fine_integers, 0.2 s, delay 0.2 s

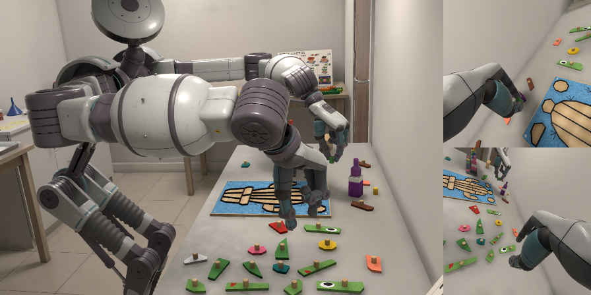R 743 -675 193, 0 0 -100, 62 78 1, 25, tips 21 26 154, 23 89 155, 9 54 93. L 821 -137 129, 1 0 -100, -85 53 -1, 0, tips 21 -44 153, 24 -73 154, 9 -54 79. Base. Camera 766 -1417 557, -21 93 -29, 98 20 -8
74282,-67486,19298,10350,29657,83,2511,2120,2616,15351,2252,8936,15462,861,5398,9285,82080,-13743,12914,-15225,27338,-88,0,2130,-4372,15259,2433,-7308,15425,903,-5432,7940,0,0,0

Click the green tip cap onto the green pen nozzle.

74276,-67498,19315,10351,29650,67,2508,2106,2570,15302,2308,8923,15460,859,5406,9304,77589,-3245,14685,-15040,27572,116,0,2336,-5628,14893,2613,-6124,15044,903,-5632,7840,-7,2,-2
